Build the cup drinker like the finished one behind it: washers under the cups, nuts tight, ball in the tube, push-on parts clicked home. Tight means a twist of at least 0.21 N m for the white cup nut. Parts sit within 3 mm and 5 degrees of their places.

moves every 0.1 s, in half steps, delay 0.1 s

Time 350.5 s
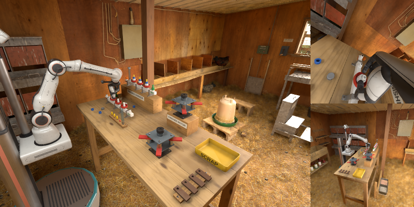C524 R402642601498600504456495590017t526540654i524594656m509562605r486557594l469556585e340554514

R500498497
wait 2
R501500498t499504500i500495500
R502500497
Rt500501500i501495500
Rt500498501i500499500
R498498499500504500500t500504498i501494497m500500498r500500498l501500498
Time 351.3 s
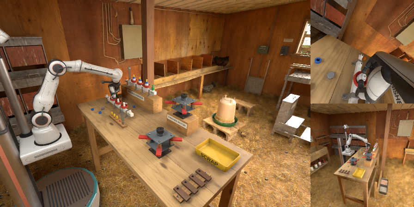C524 R403643601498600504456495590012t524542654i525590657m509562605r486557594l469556585e341554514

R500498497500508500500t501511495i502488494m500500495r500500496l501500496
R500498497500522500500t502516493i503484492r500500496
R501498498500538500500m500500495r500500496l501501496
R501498498501550498500t502516494i503484493m500500496r500500496l501501496
R500498497501556498500m500500496r500500496
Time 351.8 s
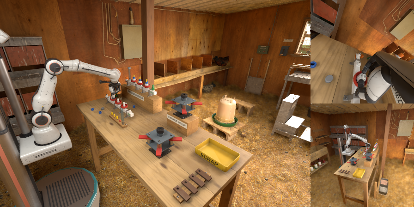C524 R403643601498600504468496595010t525543653i525588656m509562600r486557590l470556581e337551512

R501498496501558498500m500500496r500501496l500501497
R501498496501554498500m500500496r500501496l500501497
R502498497500550497500t501516494m500500496r499501496l500501497
R501498498500542497500m500501496r499501497l500501497
R501498498501524498500
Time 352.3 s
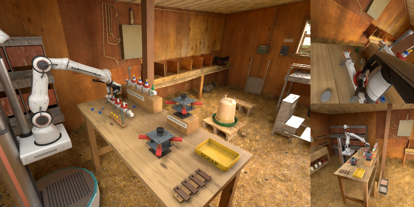C524 R403643601500600504523496597010t525543654i526588656m509562593r486558583l470558575e324546504

Rm500502498r500502498l500501498
hold
hold
R501498498500502500500r499502499
R502498497500508500500
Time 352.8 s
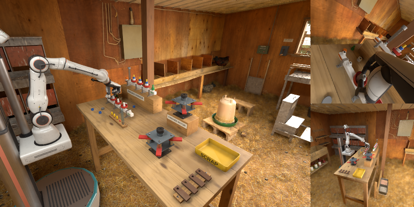C524 R403643601501600504534495594011t525543654i526588656m509564589r486560580l469559572e321546503

R502498497500522500500
R502500497500534500500
R502500497500538500500
R502498497500536500500
R502498497498534499500
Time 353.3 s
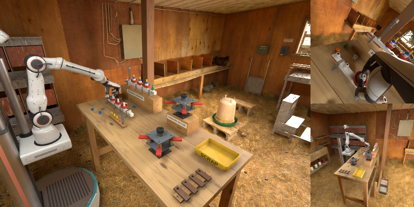C524 R403643601502600504557496582011t525543654i526588656m509564589r485561579l469559572e318545501

R502498497498534499500
R502498497500534500500
R502500497500536500500
R502500497498538499500
R502500497498540499500
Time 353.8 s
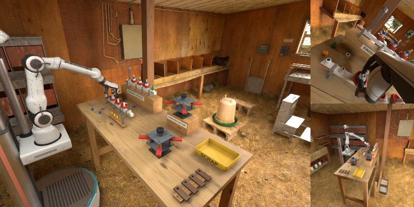C524 R403643601503600503581496558011t525543654i526587656m509564589r485561579l469559572e315545500

R503498495498536499500
R503498495498518499500
R503498495500506500500
hold
hold
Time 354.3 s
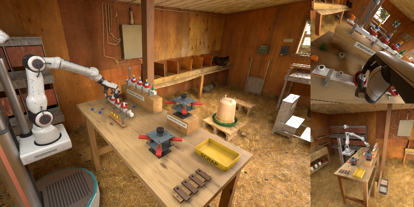C524 R403643601504600502591495541011t525543654i526587656m509564589r485561579l469559572e315545502

R503498495498502499500
R503498495498508499500
R503500495500524500500
R503498495500540500500
R503498495499550502500
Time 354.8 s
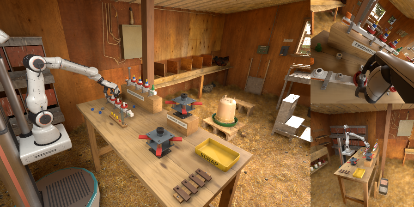C524 R403643601505600502595495530011t525543654i526587656m509564589r485561579l469559572e316545503

R503498495499556502500
R502500494500558500500
R502500494498558499500
R503498492497552500500
R503500492499544502500
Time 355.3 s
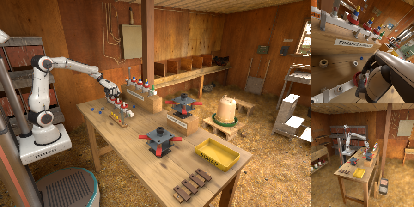C524 R403643601505600500598495479012t523542655i526586656m509564589r485561579l469559572e320548514

R500500493499528502500t504518492i502487494
hold
hold
R501502496499514502500t505523489i502486493l500500501
R501502496499528502500t507533483i504477487
